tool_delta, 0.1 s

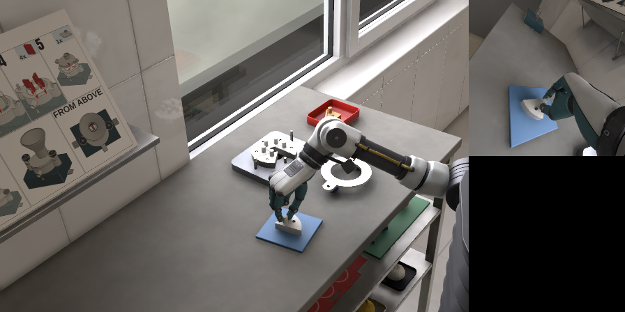R 47 929 1066, -16 98 -8, -88 -18 -44, 0, tips 15 36 124, 16 58 125, 7 44 67, -10 40 60, -21 39 54. Base. Camera 972, -4 57 82, 100 8 0

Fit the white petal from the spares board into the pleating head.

R494499488500499506500t501509497i501492497m500500497r500501498l500501499 B500500500
